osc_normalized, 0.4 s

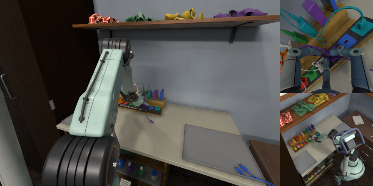R 691 126 79, 79 -14 -59, -61 -23 -76, 22, tips 0 -21 133, 15 9 132, -16 9 133. Base. Camera -150 -185 551, 85 35 -40, 38 -93 0

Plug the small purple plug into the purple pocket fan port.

[-0.114, 0.018, 0.103, 0.000, 0.000, 0.000, 0.72, 0.000, 0.016, -0.002, 0.000, 0.000, 0.000, 0.000, 0.000, 0.000, 0.000, 0.000, 0.000]
